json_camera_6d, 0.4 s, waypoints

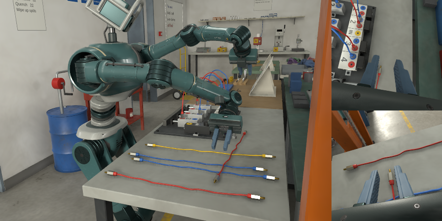R 179 117 941, -32 75 -58, -91 -7 41, 28. L 354 -172 1256, 31 56 76, 90 9 -43, 28. Base. Camera 469, -3 -97 -26
{"right": {"position": [0.179, 0.117, 0.941], "rotation": [-0.264, -0.661, -0.703, -0.909, -0.074, 0.411], "gripper": 0.028}, "left": {"position": [0.354, -0.172, 1.256], "rotation": [0.310, -0.821, 0.480, 0.899, 0.088, -0.430], "gripper": 0.028}, "base": [0.000, 0.000, 0.000]}

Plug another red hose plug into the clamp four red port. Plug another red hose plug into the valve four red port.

{"right": {"position": [0.174, 0.157, 0.946], "rotation": [-0.270, -0.661, -0.700, -0.903, -0.077, 0.422], "gripper": 0.028}, "left": {"position": [0.358, -0.017, 1.291], "rotation": [0.314, -0.821, 0.476, 0.895, 0.089, -0.437], "gripper": 0.028}, "base": [0.000, 0.000, 0.000]}
